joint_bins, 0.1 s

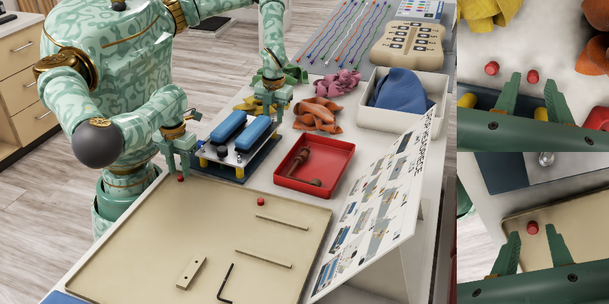R joints 102 39 -108 141 -132 94 -12, 321 -138 39, 0 0 -100, 100 -5 0, 35. L joints 118 42 -125 114 -110 76 -48, 459 208 35, -1 1 -100, 100 -6 -1, 34. Torso joints 243. Base. Camera 881 -894 737, -39 72 -57, 90 44 -6

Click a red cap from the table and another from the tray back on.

125 127 125 126 124 126 130 82 125 127 128 127 126 126 130 78 128 128 128 128
